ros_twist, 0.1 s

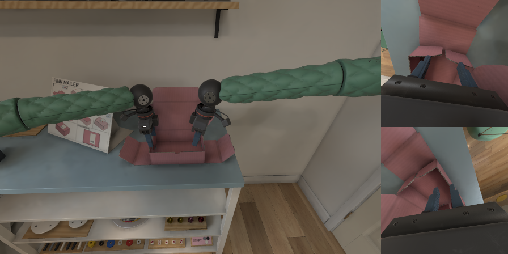R 667 -43 129, 0 22 -98, -95 31 7, 26. L 741 150 83, 0 -7 -100, 100 -2 1, 65. Base. Head -2 35. Camera 151 -2 564, 81 -3 -58, -3 -100 0

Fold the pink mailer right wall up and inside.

right_twist: {linear: {x: 0.025, y: -0.158, z: 0.013}, angular: {x: 0.05, y: 0.27, z: -1.06}}
right_gripper: {position: 0.026}
left_twist: {linear: {x: 0.000, y: 0.000, z: 0.000}, angular: {x: 0.00, y: 0.00, z: 0.00}}
left_gripper: {position: 0.065}
cmd_vel: {linear: {x: 0.000, y: 0.000}, angular: {z: 0.00}}
head: {pan: 0.00, tilt: 0.00}
